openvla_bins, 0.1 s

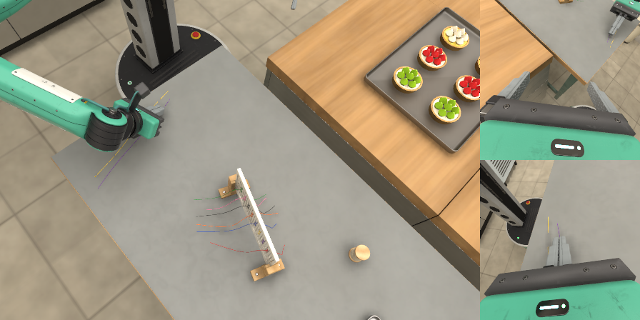R -213 -128 915, 30 -32 90, 87 48 -12, 1. L 85 -427 937, -22 93 31, -98 -22 -3, 110. Camera 828, 7 -38 -92

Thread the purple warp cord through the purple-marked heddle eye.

129 126 121 128 128 128 12 128 128 128 128 128 128 255
